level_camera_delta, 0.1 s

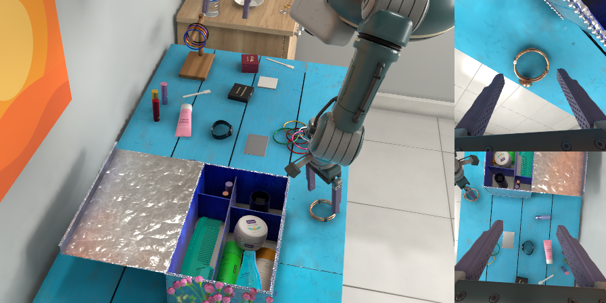R 18 600 1177, -9 91 -40, -98 -1 20, 80. L 268 978 972, 16 98 10, -55 0 84, 79. Camera 1041, 2 65 76, 100 -4 0

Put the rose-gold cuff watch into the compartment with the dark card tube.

R500500500 L504521503499500501500
